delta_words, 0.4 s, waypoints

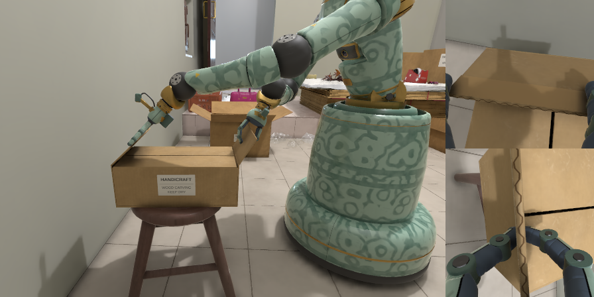R 59 191 646, -48 79 -38, -85 -53 -2, 0, tips 0 -3 95, 0 5 96. L -210 170 593, -67 72 -16, -14 9 99, 83, tips 0 50 97, 0 -50 97. Camera 613, 1 31 95, 100 -2 0

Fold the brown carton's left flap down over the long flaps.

R right 0t500516489i500476482 L right 16 down 33 away 5 tipaway 2 cw 2 tipright 1t500500499i500501500
